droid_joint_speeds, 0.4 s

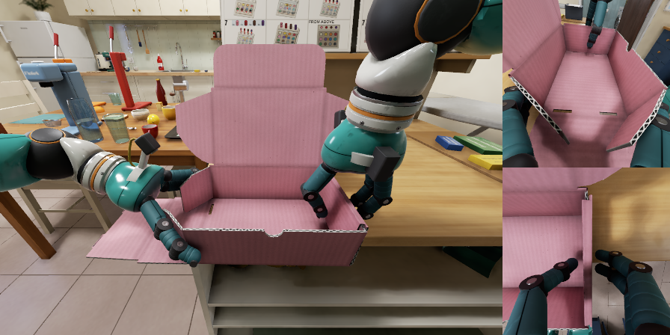R joints 76 53 -76 115 -110 80 -11, 418 -131 863, 15 0 -99, 2 -100 1, 24, tips 0 -21 144, 12 21 146, -12 20 146. L joints 40 48 -46 89 -57 54 -168, 429 66 852, -5 -91 -41, -100 3 6, 126, tips 0 87 138, 12 -84 140, -12 -85 140. Torso joints 484. Base. Head 0 30. Camera 199 0 1065, 87 0 -50, 0 -100 0

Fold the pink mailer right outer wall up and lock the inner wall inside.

[0.08, 0.04, 0.06, 0.05, 0.11, 0.07, 0.00, 0.77, 0.000, -0.004, 0.002, 0.000, 0.000, 0.000, 0.000, 0.003, 0.000, 0.00, 0.00, 0.00, 0.00, 0.00, 0.00, 0.00, 0.00, 0.000, 0.000, 0.000, 0.000, 0.000, 0.000, 0.000, 0.000, 0.000, 0.000, 0.000, 0.000, 0.000, 0.00, 0.00]
